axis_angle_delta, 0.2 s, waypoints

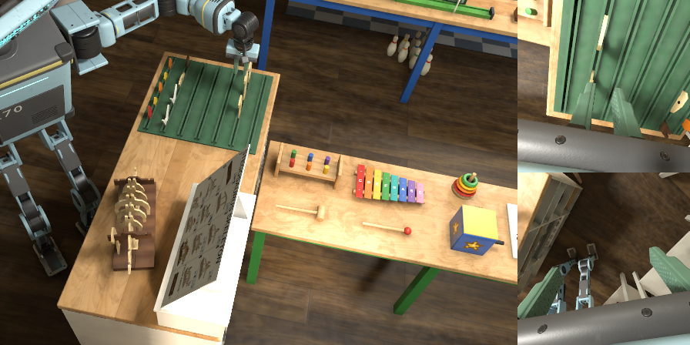R 433 -345 374, 0 0 -100, 0 -100 0, 110. L 274 718 202, -1 0 -100, -73 -68 1, 22. Base. Camera 1369 -210 1567, -41 42 -81, 61 79 9

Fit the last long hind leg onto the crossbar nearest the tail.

right position: 0.0 0.0 0.0
left position: -1.5 3.5 -0.4; rotation: 0.00 0.00 -1.00 0.5
